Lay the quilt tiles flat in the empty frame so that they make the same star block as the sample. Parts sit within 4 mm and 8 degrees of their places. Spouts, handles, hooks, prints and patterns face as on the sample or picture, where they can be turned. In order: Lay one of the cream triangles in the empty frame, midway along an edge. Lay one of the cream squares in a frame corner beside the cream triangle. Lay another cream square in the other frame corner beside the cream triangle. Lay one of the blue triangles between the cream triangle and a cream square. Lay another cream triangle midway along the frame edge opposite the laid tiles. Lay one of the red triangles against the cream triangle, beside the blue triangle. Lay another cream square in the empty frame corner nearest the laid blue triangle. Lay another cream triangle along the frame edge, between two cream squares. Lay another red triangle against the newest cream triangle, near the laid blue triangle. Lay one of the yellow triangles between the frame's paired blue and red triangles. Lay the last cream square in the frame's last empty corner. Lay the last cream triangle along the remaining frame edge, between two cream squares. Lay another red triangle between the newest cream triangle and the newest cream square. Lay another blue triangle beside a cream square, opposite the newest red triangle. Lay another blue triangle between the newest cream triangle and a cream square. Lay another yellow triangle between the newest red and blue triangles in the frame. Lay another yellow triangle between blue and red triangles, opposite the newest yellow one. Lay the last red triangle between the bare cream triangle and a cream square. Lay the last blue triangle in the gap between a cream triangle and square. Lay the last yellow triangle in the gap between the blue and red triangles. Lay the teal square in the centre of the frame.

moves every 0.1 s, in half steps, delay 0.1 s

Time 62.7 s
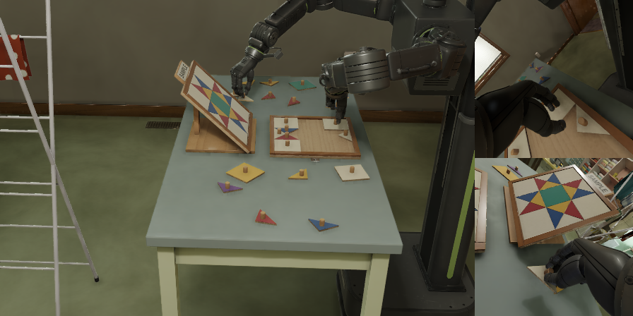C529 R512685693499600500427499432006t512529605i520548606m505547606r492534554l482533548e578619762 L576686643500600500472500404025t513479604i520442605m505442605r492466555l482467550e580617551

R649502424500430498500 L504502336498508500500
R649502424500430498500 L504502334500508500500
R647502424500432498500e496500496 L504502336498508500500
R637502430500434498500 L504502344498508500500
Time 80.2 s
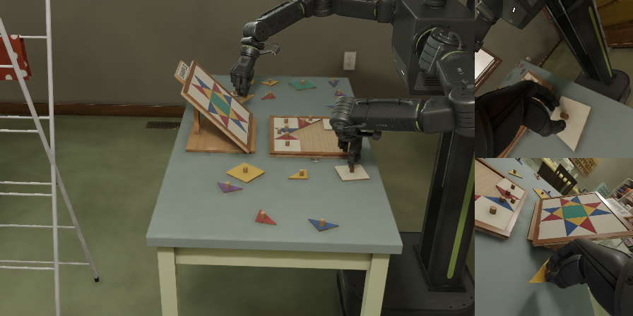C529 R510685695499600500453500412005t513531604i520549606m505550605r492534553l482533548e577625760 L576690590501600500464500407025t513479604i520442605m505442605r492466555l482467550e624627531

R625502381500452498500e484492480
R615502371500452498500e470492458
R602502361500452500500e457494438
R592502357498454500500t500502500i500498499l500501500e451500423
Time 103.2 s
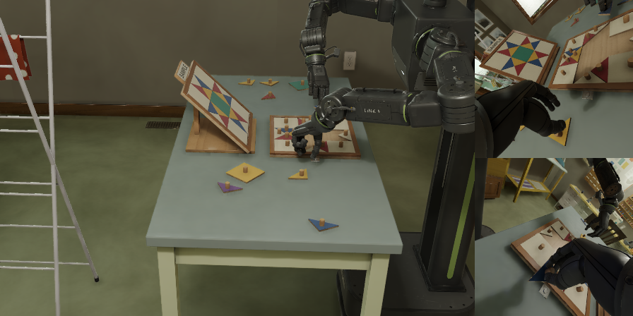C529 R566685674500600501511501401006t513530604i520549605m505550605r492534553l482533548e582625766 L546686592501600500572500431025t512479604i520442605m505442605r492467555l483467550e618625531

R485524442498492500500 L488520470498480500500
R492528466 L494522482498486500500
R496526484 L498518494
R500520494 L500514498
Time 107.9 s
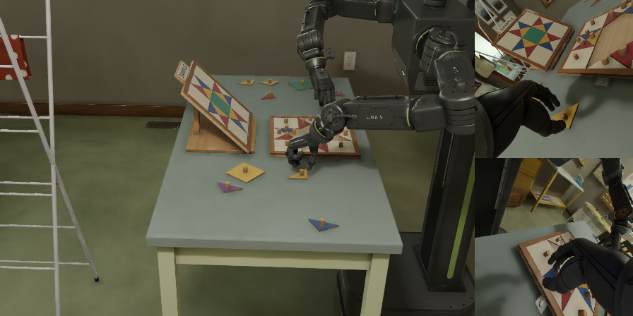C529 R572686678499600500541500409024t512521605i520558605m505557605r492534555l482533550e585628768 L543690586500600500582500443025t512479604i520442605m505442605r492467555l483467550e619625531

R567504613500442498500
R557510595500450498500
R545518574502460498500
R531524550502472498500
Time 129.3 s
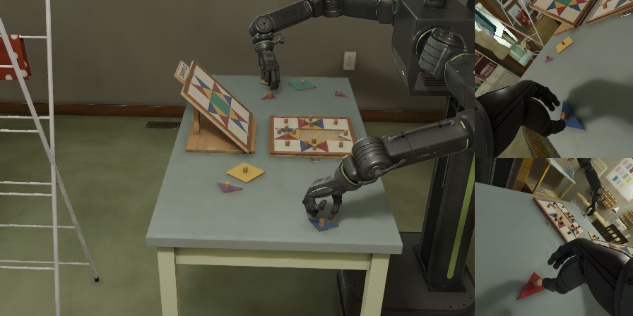C529 R530688722500600499526499403024t512521605i520558605m505558605r492534555l482533550e588630771 L548690528500600500589500454024t512479604i520442605m506442605r492467556l482467550e638629531

R498516508
hold
R502506502500500500500
hold
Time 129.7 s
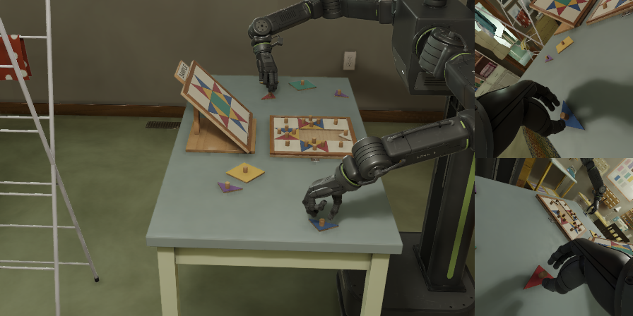C529 R530690723500600500526500404024t512521605i520558605m505558605r492534555l482533550e588631771 L548690528500600500589500454024t512479604i520442605m506442605r492467556l482467550e638629531

hold
hold
R502510500t500504500i500497500m500498500
R504518500t500506500i500495500m500496500
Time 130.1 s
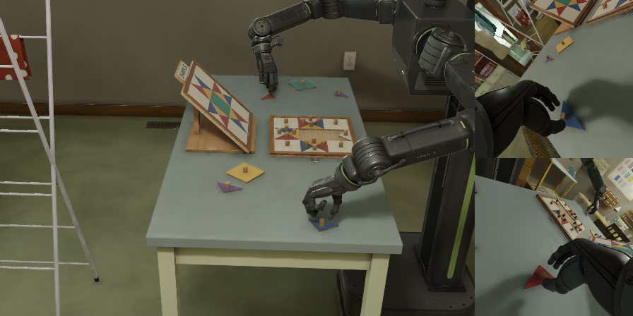C529 R530691723500600499526500404023t512521605i520557605m505558605r492534555l482533550e588631771 L548690528500600500589500454024t512479604i520442605m506442605r492467556l482467550e638629531

R504524500i500495500
R502524500t500505500i500494500m500496500
R502518502t500505500i500494500m501496500
R502514502t500505500i500494500m501496500
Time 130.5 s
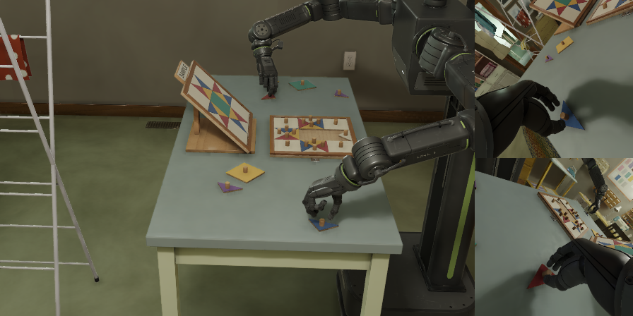C529 R530694723500600499526499404011t512528605i520550606m505553605r492534555l482533550e587632771 L548690528500600500589500454024t512479604i520442605m506442605r492467556l482467550e638629531

Rt500505500i500494500m500496501
Rt500506499i500494499m500495500
Rt501503499i500498499m500499499
Rr500500499l501500499
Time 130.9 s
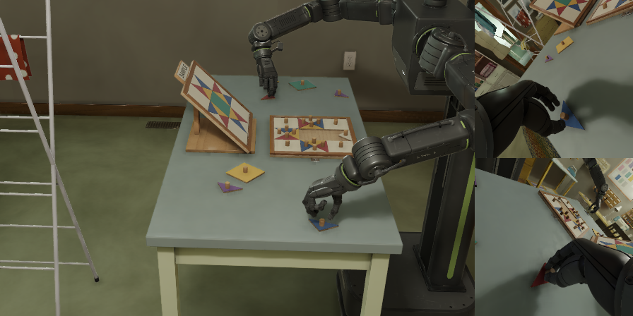C529 R530695723500600499526500404005t512530605i520545606m506550606r492534555l482533550e587633770 L548690528500600500589500454024t512479604i520442605m506442605r492467556l482467550e638629531

Rr500500498
Rt500503499
hold
hold
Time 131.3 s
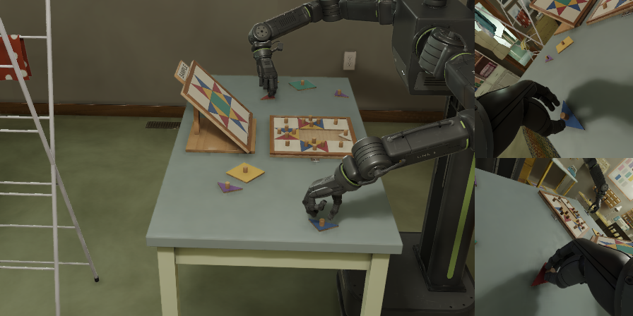C529 R530695723500600499526500404005t513531605i520546605m506551605r492534554l483533549e587633770 L548690528500600500589500454024t512479604i520442605m506442605r492467556l482467550e638629531

R502498502
R502492502
R502476500
R504462498
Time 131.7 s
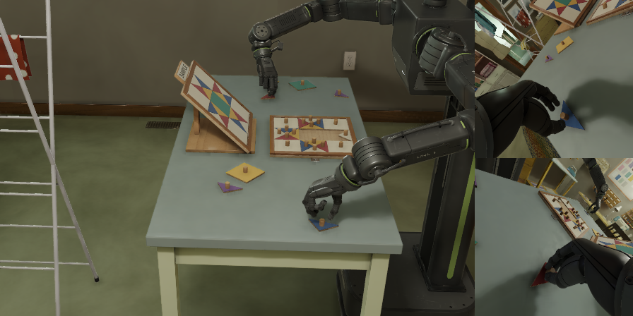C529 R530694723500600499526500403005t513531605i520546605m506551605r492534554l483533549e588632771 L548690528500600500589500454024t512479604i520442605m506442605r492467556l482467550e638629531

R512450484500506500500
R526448464500514500500
R541460436500526500500e524474522
R559478411500536500500e528476524
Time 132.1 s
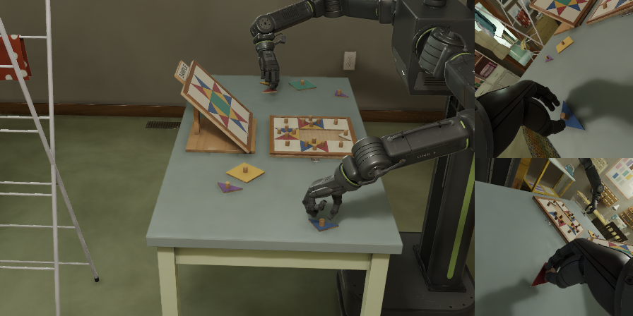C529 R533686718499600500520500402005t513531605i520546605m506551605r492534554l483533549e590629773 L548690528500600500589500454024t512479604i520442605m506442605r492467556l482467550e638629531

R575492387498546500500e524480520
R585498369498554500500e512482510
R590500359496558500500e496476498
R594500355496558500500e476476484
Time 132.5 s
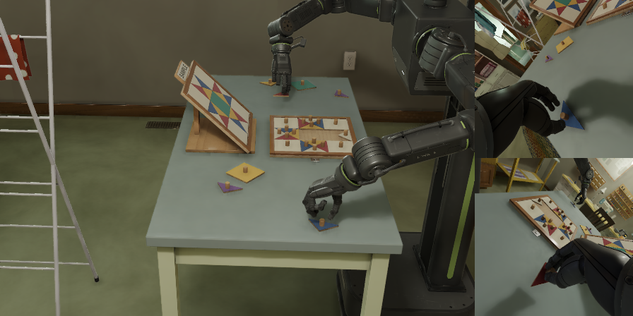C529 R544685699499600502493502400005t512531605i520546605m506551605r492534554l483533549e592626775 L548690528500600500589500454024t512479604i520442605m506442605r492467556l482467550e638630531

R598500353496558498500
R598500353496558498500
R598500351496558500500
R594498353494558500500
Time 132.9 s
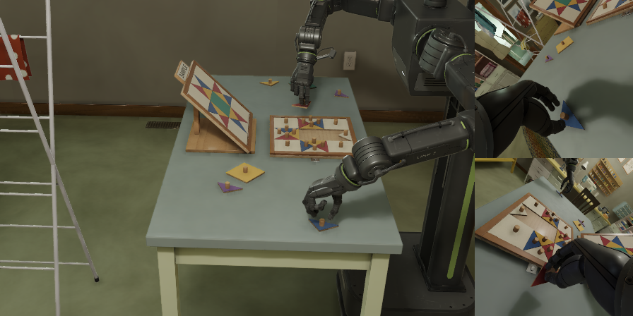C529 R557685679500600503466503406005t512531605i520546605m506551605r492534554l483533549e587624771 L548690528500600500589500454024t512479604i520442605m506442605r492467556l482467550e638630531

R586496361494558502500
R579496373492556502500
R565502395494548502500e428546361
R551512419494538502500e447524377
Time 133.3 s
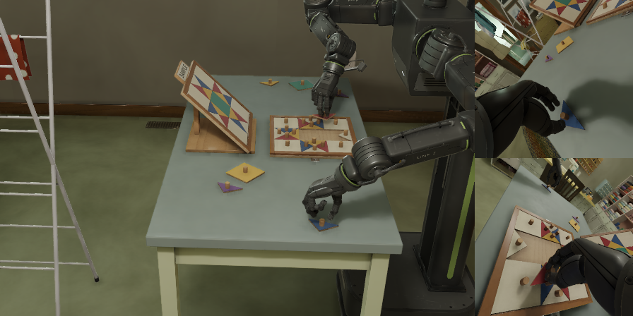C529 R571685655501600501437501422005t512531605i520546605m506551605r492534554l483533549e569634747 L548690528500600500589500454024t512479604i520442605m506442605r492467556l482467550e638630531

R535522448496526502500e465508406
R522528470e477496442
R512524488e488490468
R506518496e492484482
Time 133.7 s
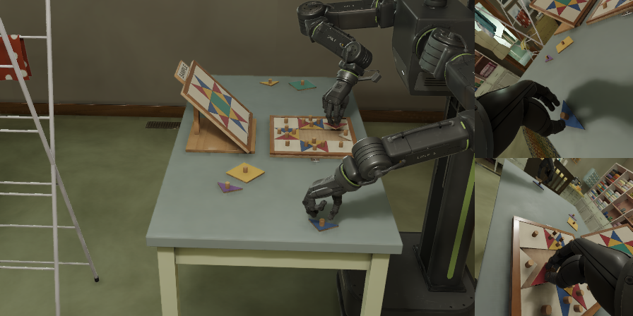C529 R576689648500600500429500429005t512531605i520546605m506551605r492534554l483533549e564634735 L548690528500600500589500454024t512479604i520442605m506442605r492467556l482467550e638630531

R502510500500502500500
R502506502
hold
hold
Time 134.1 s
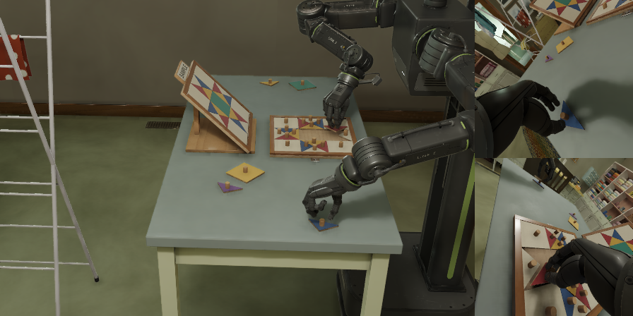C529 R576690648500600500429500430005t512531605i520546605m506551605r492534554l483533549e564633734 L548690528500600500589500454024t512479604i520442605m506442605r492467556l482467550e638630531

hold
R502506502500494500500 L502510504t500495500i499504500m500505500
R500512500500490500500 L502518504
R500516500500490500500 L502524504m500505500
R502518502 L502524502t500496500i500504500m500505500
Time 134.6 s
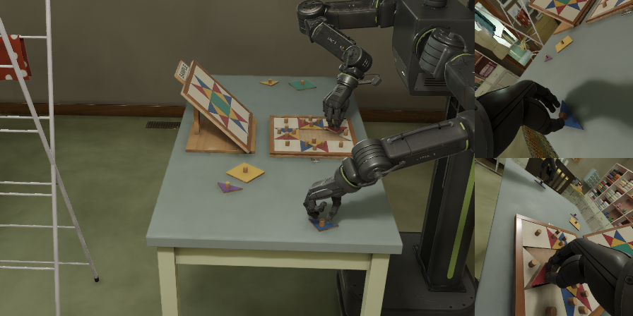C529 R576691648500600500431500428005t513531605i520546605m506551605r492534554l483533549e564633735 L548692529500600500589500454017t512475604i520445605m506446605r492467556l482467550e638630531

R506514504 L502520502t500496500m500505500
R508510506 Li500504500m500505500
R510508506 L502506502t500496500i500504500m500506500
R510506506 Lt500496500i500504500m500506500
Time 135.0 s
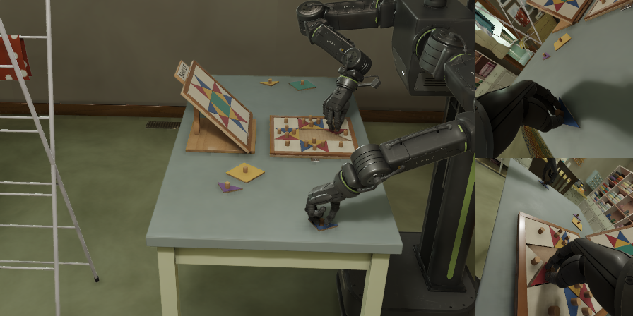C529 R576693648500600500432500427005t512531605i520546605m506551605r492534554l483533549e564635735 L548695529500600500589500454008t512471604i520449605m506453606r492467556l482467550e637630531

Lt500499500i500504500m500506500
R506504502 Lt501498499i500500499m500500499r500500499l500500499
hold
Lt501497499r500500498l500499498
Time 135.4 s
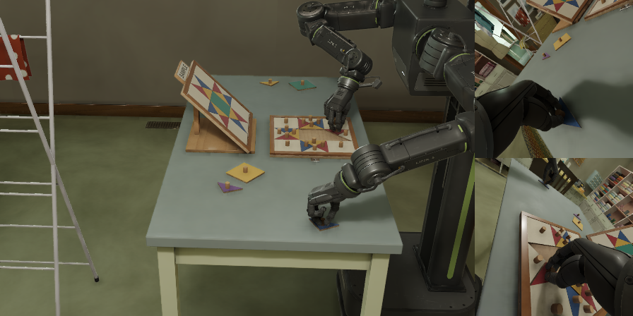C529 R577693649500600500432500427005t512531605i520546605m506551605r492534554l483533549e564635735 L548695529500600500589500454005t512471605i520450605m506456605r492467555l482467550e637630531

Lt500496499i500503500m500501500
Lr499499498
Li499504500
hold
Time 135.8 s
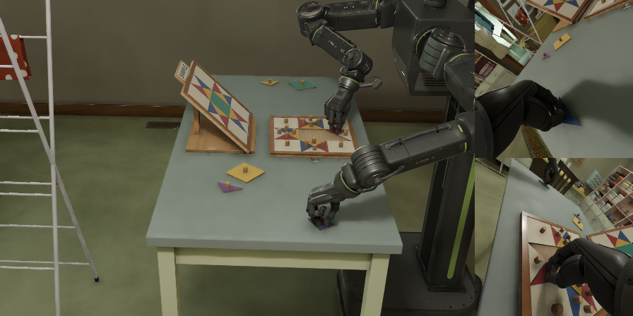C529 R577693649500600500432500427005t512531605i520546605m506551605r492534554l483533549e564635735 L548695529500600500589500454005t512470604i520450606m506456605r491466553l482466548e637630531

Rt500501500l500501499
R502504502m500499500l500500499 L502498502i500502499
Rt500499500i500501500m500501500l500500501 L502492502
Rt500499500i500502500m500502500l500499501 L502476502
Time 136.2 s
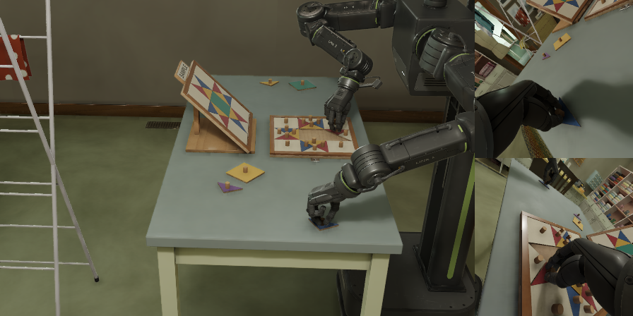C529 R577693649500600500432500427006t512530605i520546605m506552605r492534553l482533548e564636735 L548695529500600500589500454005t512470604i520450605m506456605r491466553l482466548e637630531

Rt500498500i500503500m500502500 L502460504
R500500502t500497500i500503500m500503500 L504448518500510500500
R502494502t500493500i500508500m500506500r500500501 L510446536500524500500
R502480502t500492500i500509500m500507500 L517460562500544500500
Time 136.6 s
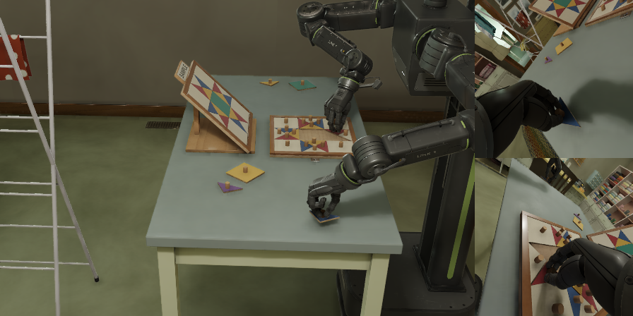C529 R577693649500600500432500427011t512528605i520549605m506554605r492534553l482532549e564636735 L549689530500600500588500452004t512470604i520450605m506456605r491466553l482466548e638630531

R500466504m500504500r500500502l500501501e494452496 L521478584500560500500
R490460518500504500500m499500500e496432512 L525492606500576500500
R476464538500510500500m500498500e506432534 L527498622500588500500
R457476566500516500500e523446570 L531500630500596500500
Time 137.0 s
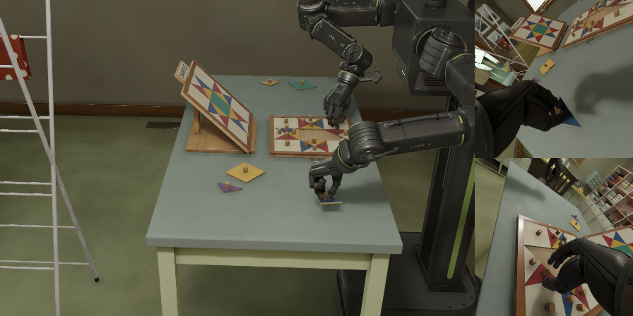C529 R576688651500600500431500428024t512521605i520558605m505559605r492534555l482533550e564628737 L552685545500600499563500422004t512470604i520450605m506456605r491466553l482466548e637629531

R441486593500524500500 L531500634500598500500
R427494615500530500500 L534502636502600500500
R419498633500534500500 L534502638502600498500t502497499i499503499
R418502643500536500500 L534502636502600498500
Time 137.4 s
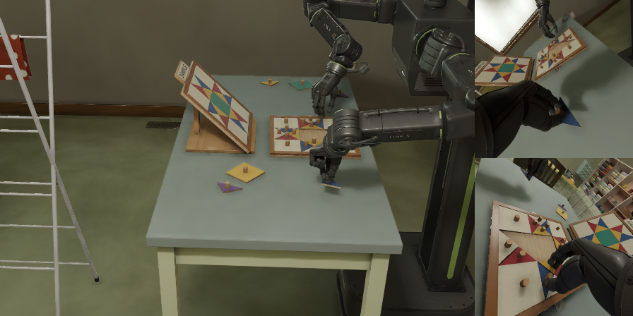C529 R565686667500600500421500439024t512521605i520558605m506558605r492534555l482533550e573623755 L557685566499600499515499401004t512470604i520450605m506456605r491466553l482466548e628627530

R418502649500536502500 L534502636502600498500
R420502653500538502500 L534502636502598500500e388474519
R424502657502538500500 L534502636502598500500
R428502659502538500500 L534502636502598500500
